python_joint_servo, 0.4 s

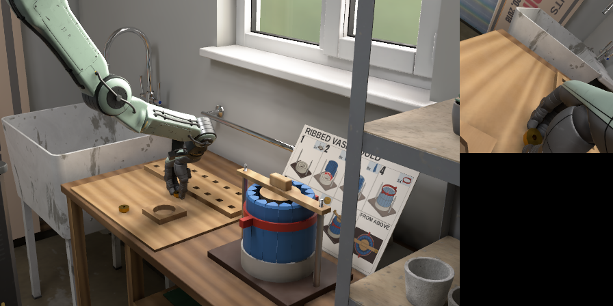R joints 13 25 42 40 -68 -98, 599 7 30, 0 0 -100, 35 94 0, 23, tips 20 33 149, 31 75 150, 8 75 150, -13 49 75. Torso joints 831. Camera -701 -1155 814, 75 56 -35, 59 -80 0
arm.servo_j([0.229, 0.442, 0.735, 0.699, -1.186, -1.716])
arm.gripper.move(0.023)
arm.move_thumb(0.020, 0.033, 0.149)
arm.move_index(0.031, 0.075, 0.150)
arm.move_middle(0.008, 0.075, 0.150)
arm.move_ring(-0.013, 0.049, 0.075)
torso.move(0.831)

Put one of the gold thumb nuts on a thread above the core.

arm.servo_j([0.229, 0.409, 0.840, 0.682, -1.241, -1.667])
arm.gripper.move(0.008)
arm.move_thumb(0.021, 0.045, 0.146)
arm.move_index(0.030, 0.069, 0.148)
arm.move_middle(0.008, 0.069, 0.148)
arm.move_ring(-0.013, 0.050, 0.071)
